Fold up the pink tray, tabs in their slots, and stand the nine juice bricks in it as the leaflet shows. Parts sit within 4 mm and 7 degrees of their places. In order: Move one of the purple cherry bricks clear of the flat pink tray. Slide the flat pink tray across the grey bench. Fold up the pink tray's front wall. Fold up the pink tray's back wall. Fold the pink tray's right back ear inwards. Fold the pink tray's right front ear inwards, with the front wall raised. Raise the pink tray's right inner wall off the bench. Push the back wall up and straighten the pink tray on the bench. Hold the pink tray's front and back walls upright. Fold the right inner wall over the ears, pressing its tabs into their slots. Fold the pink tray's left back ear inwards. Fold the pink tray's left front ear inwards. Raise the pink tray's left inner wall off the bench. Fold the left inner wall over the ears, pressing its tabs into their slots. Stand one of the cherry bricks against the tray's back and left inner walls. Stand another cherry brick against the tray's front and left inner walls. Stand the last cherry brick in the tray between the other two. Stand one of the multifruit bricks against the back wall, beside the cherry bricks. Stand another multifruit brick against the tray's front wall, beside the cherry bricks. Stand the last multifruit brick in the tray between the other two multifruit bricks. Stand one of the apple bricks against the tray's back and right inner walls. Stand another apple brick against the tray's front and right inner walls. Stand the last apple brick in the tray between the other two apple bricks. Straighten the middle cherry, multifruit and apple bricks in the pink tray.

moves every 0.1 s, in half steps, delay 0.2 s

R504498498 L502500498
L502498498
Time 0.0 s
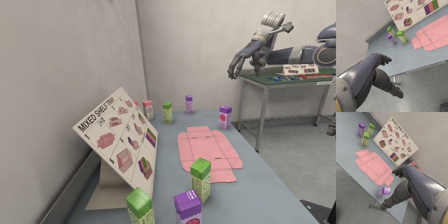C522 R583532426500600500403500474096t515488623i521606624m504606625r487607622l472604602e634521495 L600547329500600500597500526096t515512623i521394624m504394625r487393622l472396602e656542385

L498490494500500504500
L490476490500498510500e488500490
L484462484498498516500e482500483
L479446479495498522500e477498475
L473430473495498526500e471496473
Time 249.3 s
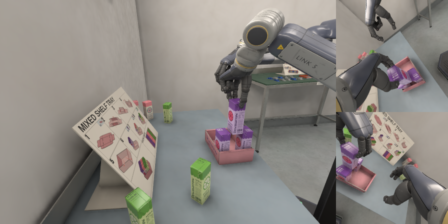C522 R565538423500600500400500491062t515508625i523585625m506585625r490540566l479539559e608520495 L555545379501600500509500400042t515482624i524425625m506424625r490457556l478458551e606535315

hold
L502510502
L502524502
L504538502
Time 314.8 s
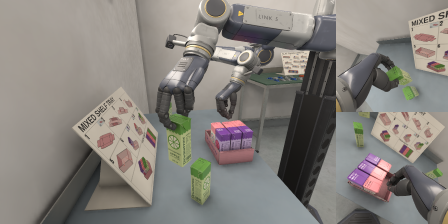C522 R559570405512598484401510491000t515542625i523550625m506550625r490542561l478540555e548507486 L502538333500600500569500572034t516479624i524429625m506429625r489457556l478459551e598502341

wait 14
Lt500489498
hold
hold
R494488508499496502500t501503499i500499500m501500500
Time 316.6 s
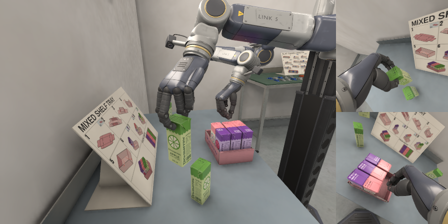C522 R559570405512598484401510491000t515542625i523550625m506550625r490542561l478540555e548507486 L502538333500600500569500572034t515479624i524430625m506429625r489457556l478459551e598502341

R483480519499490502500t500488502i502514503m501515503r500499501l501500501
R468484534501482503500t500465502i503534503m501537503r500500502l500500502
R451492551502476505500t500454500i502540501m500540501r499501503e530498593
R432496569502468505500t500464498i499533498m499533497r499500503l500500502e550498619
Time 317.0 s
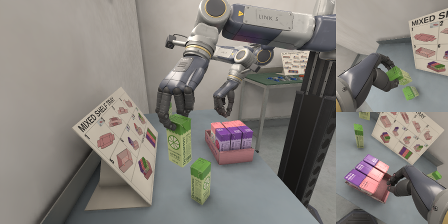C522 R557568407512598484401510488000t515540625i524553626m507554626r490541561l478540555e549506491 L502538333500600500569500572034t515479624i524430625m506429625r489457556l478459551e598502341

R420498583503460508500i497519496e568504628
R415496590503456508500l500500502e576510614
R413496589503456508500i499503499r500499501e571512588
R414496586502456510500
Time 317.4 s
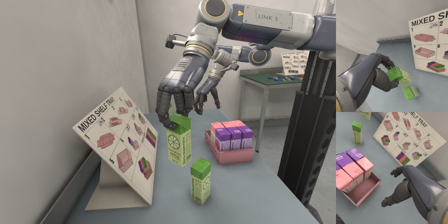C522 R540567424511599490408506460089t515495625i524598626m506598626r490541564l478540558e560506516 L502538333500600500569500572034t515479624i524430625m506429625r489457556l478459551e598502341

R417496584502458510500r500499501l501499501
R414496586504458510500
R414496586505456509500
R417496584505454509500e493544495
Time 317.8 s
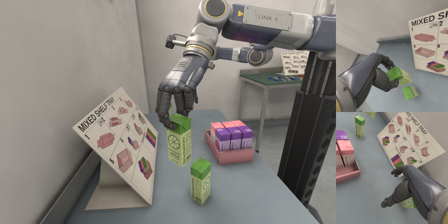C522 R520566444508600494425502434091t515493625i524600626m506599625r490540566l478539560e574511532 L502538333500600500569500572034t515479624i524430625m506429625r489457556l478459551e598502341

R420496583505456509500e481532483
R431498571503464508500e471524475
R451498551503472508500e473514476
R468496534502480505500
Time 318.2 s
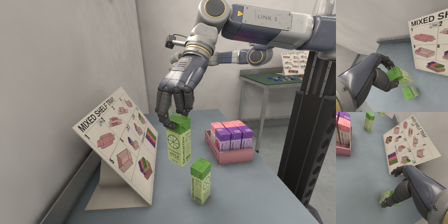C522 R500566463503600498450500413091t515493625i524600626m506599625r490540566l479539560e574520532 L502538334500600500569500572034t515479624i524430625m506429625r489457556l478459551e598502341

R482496523501488503500
R491498511501494503500
hold
hold
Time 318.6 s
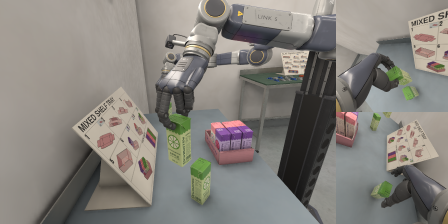C522 R493566470501600499462499407091t515493625i524600626m506599625r490540566l479539560e570523528 L502538333500600500569500572034t515479624i524430625m506429625r489457556l478459551e598502341

R503500499m500499500 L507498503
R499514502t500508500i500491500m500491500 L517498522500506500500
R498528506t500511500i500489500m500488500 L529498545500514500500
R498532504i500490500m500488500 L545498569500522500500e524494464
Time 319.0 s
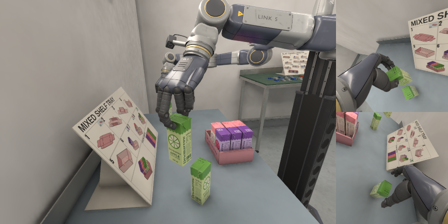C522 R493566470500600499463499407090t515494625i524599626m506599625r490540566l479539560e570523528 L503538334500600500570500572034t515479624i524430625m506429625r489457556l478459551e598502341

R502530501t500508499i500490500m500488500 L556500589500526500500e525496465
R504518500t500510500i500489500m500488500 L562500602502530501500e520496474
Rt500510500i500489500m500488500 L563498609502532501500
Rt500511500i500489500m500488500 L567498610501532498500
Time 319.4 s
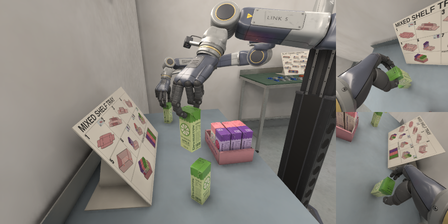C522 R492574471500600499463500407062t515507624i524584626m506583625r490540566l479539560e569527527 L512539351500600499581501558034t515479624i524430625m506429625r489457556l478459551e604502333

Rt500510500i500487500m500498500 L566500612501532498500
Rt500499500i500494500m500499500 L566500612503534499500e496498505
Rt500503499i500499499m500497499r500500499l500500499 L564500611503534499500e490496513
Rt501509498i499498498m500495498r500500497l501500497 L562500606500530500500e485498520
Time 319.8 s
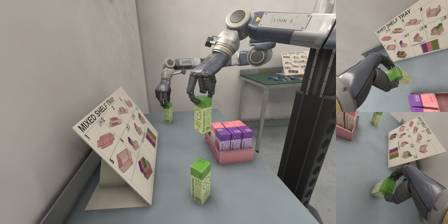C522 R492574471500600499463499407044t515515625i524573626m506574626r490540566l479539560e570527527 L526539376500600500593501537034t515479624i524430625m506429625r489457556l478459551e606502330

Rt501513498i499497498m500495498 L557500597500528500500e482502523
Rt501511499i499496499r500500497l501501497 L543498572501522498500e485500520
R503492499t501512499i499493500m500493499r500500497l501501497 L531500550501516498500e489498515
R503472497 L524500532502510501500
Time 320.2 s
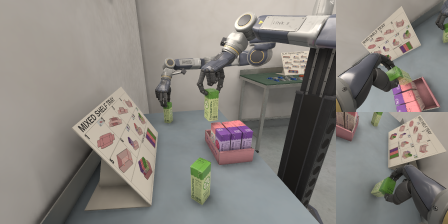C522 R492574471500600499463500407043t515516624i524574625m506573625r490540563l479539557e570527527 L539539399499600500599501514034t515479624i524430625m506429625r489457556l478459551e604501333

R508448492500498500500i500493499r500500497l500500498e496468500 L516498518502506501500
R526438479502490501500m500493498r500501497l500500498 L510496508
R543436464502482501500
R558432450500476500500r500501498l500501498
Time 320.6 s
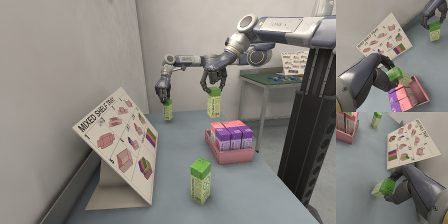C522 R493567470500600500464500407043t515515624i524573626m506572626r490540560l479540554e569524527 L543540405500600500600500508034t515479624i524430625m506429625r489457556l478459551e602501335

R568430442500470500500e495472496
R572428437500468500500e489466489
R571430439498468499500i499495499r500501499l500501499e486466486
R561440447499472497500
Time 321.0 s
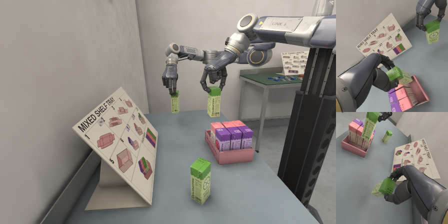C522 R506552459499600500484500401043t515515625i524573625m507572625r490541557l478541552e569517528 L543539405500600500600500508034t515479624i524430625m506429625r489457556l478459551e602501336

R549450460501478498500
R536466472500486500500r500501499
R523478481500490500500
R516484487
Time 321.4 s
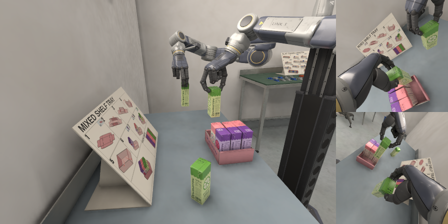C522 R518540448500600500503500400043t515515625i524573625m507572625r490542557l478542551e567511525 L543540405500600500600500508034t515479624i524430625m506429625r489457556l478459551e602501336

R511488489498496499500
R507492494
hold
hold
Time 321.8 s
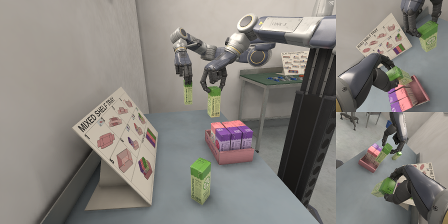C522 R520538446500600500507500400043t515515625i524573625m507572625r490542556l478542551e566510524 L542540405500600500600500508034t515479624i524430625m506429625r489457556l478459551e602501336

hold
hold
hold
L503496497
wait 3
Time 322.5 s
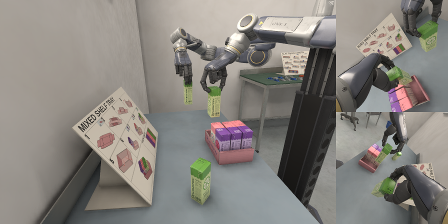C522 R520538446500600499507499400043t515515625i524573625m507572625r490542556l478542551e566510524 L542540405500600500600500508034t515479624i524430625m506429625r489457556l478459551e602501336

L504512502
L504526502
L504538500
L506546496e502518490
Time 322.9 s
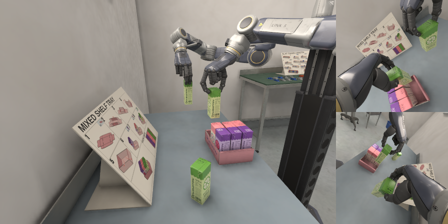C522 R520538446500600499507499400043t515515625i524573625m507572625r490542556l478542551e566510524 L542542405500600500600500508034t515479624i524430625m506429625r489457556l478459551e602502336

L510552491
L511554489
L512554492
L510550496499500502500
